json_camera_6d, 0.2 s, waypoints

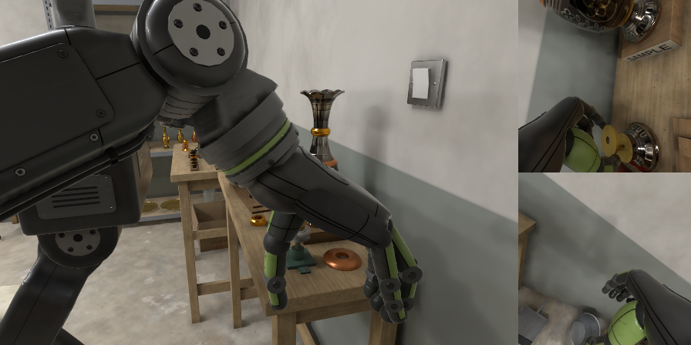R 59 105 283, 2 96 30, 100 -4 6, 69, tips 15 5 125, 21 89 126, 4 89 125, -12 90 122, -27 89 109. L 118 21 1087, 24 69 68, -89 -12 43, 27, tips 15 -17 124, 15 -73 125, 6 -45 63, -10 -43 56, -22 -42 51. Base. Camera 429, -2 -96 -30
{"right": {"position": [0.059, 0.105, 0.283], "rotation": [-0.067, -0.293, 0.954, 0.998, -0.039, 0.058], "gripper": 0.069, "thumb": [0.015, 0.005, 0.125], "index": [0.021, 0.089, 0.126], "middle": [0.004, 0.089, 0.125], "ring": [-0.012, 0.090, 0.122], "little": [-0.027, 0.089, 0.109]}, "left": {"position": [0.118, 0.021, 1.087], "rotation": [-0.381, 0.713, -0.589, -0.894, -0.122, 0.432], "gripper": 0.027, "thumb": [0.015, -0.017, 0.124], "index": [0.015, -0.073, 0.125], "middle": [0.006, -0.045, 0.063], "ring": [-0.010, -0.043, 0.056], "little": [-0.022, -0.042, 0.051]}, "base": [0.000, 0.000, 0.000]}

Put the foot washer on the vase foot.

{"right": {"position": [0.060, 0.105, 0.283], "rotation": [-0.067, -0.294, 0.953, 0.998, -0.039, 0.058], "gripper": 0.070, "thumb": [0.015, 0.005, 0.125], "index": [0.021, 0.089, 0.126], "middle": [0.004, 0.089, 0.125], "ring": [-0.012, 0.090, 0.122], "little": [-0.028, 0.091, 0.108]}, "left": {"position": [0.117, 0.021, 1.101], "rotation": [-0.381, 0.713, -0.589, -0.894, -0.122, 0.431], "gripper": 0.012, "thumb": [0.016, -0.028, 0.123], "index": [0.016, -0.063, 0.124], "middle": [0.006, -0.045, 0.062], "ring": [-0.010, -0.043, 0.056], "little": [-0.021, -0.041, 0.051]}, "base": [0.000, 0.000, 0.000]}
